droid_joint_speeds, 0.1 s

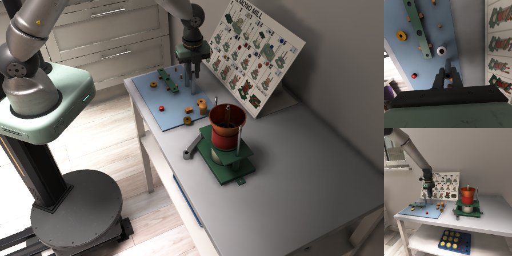R joints -38 36 -2 99 1 45 87, 469 322 95, 0 0 -100, 77 63 0, 17. Torso joints 491. Camera 821 -591 806, -26 66 -71, 93 36 -1

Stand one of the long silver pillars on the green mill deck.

[0.00, -0.05, 0.00, -0.01, 0.00, 0.06, 0.00, 1.00, 0.001]
